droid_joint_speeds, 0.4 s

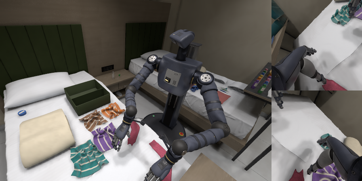R joints 50 5 -52 73 20 -74 42, 646 11 677, -3 4 -100, 99 12 -2, 96, tips 15 -12 123, 21 106 124, 4 106 125, -13 107 122, -28 104 102. L joints 51 42 -51 78 53 -57 13, 660 274 682, 0 0 -100, -97 26 0, 96, tips 15 12 123, 21 -106 124, 4 -106 125, -13 -107 122, -28 -104 102. Torso joints 520. Base. Camera 998 371 1437, -64 -53 -56, -68 73 7

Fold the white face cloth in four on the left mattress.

[0.05, -0.08, -0.07, -0.05, -0.07, -0.01, -0.04, 0.00, 0.000, 0.000, 0.000, 0.000, 0.000, 0.000, 0.000, 0.000, 0.000, 0.000, 0.000, 0.000, 0.000, 0.000, 0.000, 0.00, 0.00, 0.00, 0.00, 0.00, 0.00, 0.00, 0.00, 0.000, 0.000, 0.000, 0.000, 0.000, 0.000, 0.000, 0.000, 0.000, 0.000, 0.000, 0.000, 0.000, 0.000, 0.000, 0.000, 0.000, 0.000, 0.000]
